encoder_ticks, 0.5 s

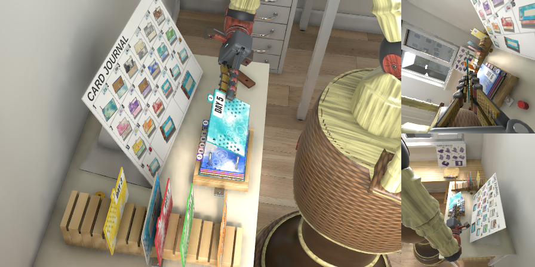R joints 22 35 37 97 50 90 71, 389 83 930, -30 95 -11, 46 4 -89, 2. Torso joints 220. Camera 99 953 1876, 24 -59 -77, -90 -43 5
2302,2451,2468,3152,2614,3077,2860,2,220

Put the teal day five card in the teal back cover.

2279,2441,2443,3195,2631,3037,3164,0,220
